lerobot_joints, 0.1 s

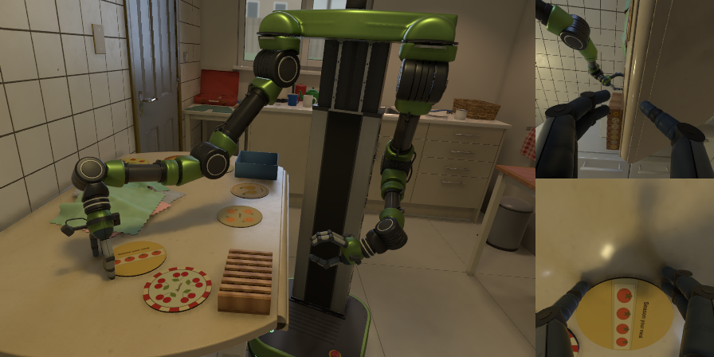R joints 30 35 64 40 -97 95, 627 -455 792, 0 -1 -100, -49 -87 1, 100, tips 0 -59 146, 12 58 147, -12 58 147. L joints 5 -39 115 52 -67 -90, 281 25 781, 39 -92 0, 0 0 -100, 40, tips 0 29 145, 12 -28 146, -12 -28 146. Torso joints 547. Base. Camera 1146 203 1342, -86 -35 -36, -40 92 6
{"right_j1.pos": 29.8, "right_j2.pos": 35.0, "right_j3.pos": 63.5, "right_j4.pos": 39.9, "right_j5.pos": -96.8, "right_j6.pos": 94.7, "right_grip.pos": 80, "right_thumb_x.pos": 0.0, "right_thumb_y.pos": -59.5, "right_thumb_z.pos": 145.7, "right_index_x.pos": 11.5, "right_index_y.pos": 57.7, "right_index_z.pos": 146.6, "right_middle_x.pos": -11.5, "right_middle_y.pos": 58.1, "right_middle_z.pos": 146.5, "left_j1.pos": 5.4, "left_j2.pos": -39.3, "left_j3.pos": 114.8, "left_j4.pos": 52.3, "left_j5.pos": -67.3, "left_j6.pos": -90.2, "left_grip.pos": 31, "left_thumb_x.pos": 0.0, "left_thumb_y.pos": 29.0, "left_thumb_z.pos": 145.2, "left_index_x.pos": 11.5, "left_index_y.pos": -27.8, "left_index_z.pos": 146.1, "left_middle_x.pos": -11.5, "left_middle_y.pos": -27.8, "left_middle_z.pos": 146.1, "t1.pos": 547.0, "forward.pos": 0.0, "left.pos": 0.0, "turn_left.pos": 0.0}

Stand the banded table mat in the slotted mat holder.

{"right_j1.pos": 29.8, "right_j2.pos": 31.1, "right_j3.pos": 69.9, "right_j4.pos": 40.1, "right_j5.pos": -98.4, "right_j6.pos": 96.7, "right_grip.pos": 80, "right_thumb_x.pos": 0.0, "right_thumb_y.pos": -59.5, "right_thumb_z.pos": 145.7, "right_index_x.pos": 11.5, "right_index_y.pos": 58.1, "right_index_z.pos": 146.5, "right_middle_x.pos": -11.5, "right_middle_y.pos": 57.8, "right_middle_z.pos": 146.4, "left_j1.pos": 5.4, "left_j2.pos": -39.4, "left_j3.pos": 114.8, "left_j4.pos": 52.3, "left_j5.pos": -67.3, "left_j6.pos": -90.2, "left_grip.pos": 32, "left_thumb_x.pos": 0.0, "left_thumb_y.pos": 29.2, "left_thumb_z.pos": 145.3, "left_index_x.pos": 11.5, "left_index_y.pos": -28.1, "left_index_z.pos": 146.2, "left_middle_x.pos": -11.5, "left_middle_y.pos": -28.1, "left_middle_z.pos": 146.2, "t1.pos": 546.9, "forward.pos": -0.1, "left.pos": 0.0, "turn_left.pos": 0.0}
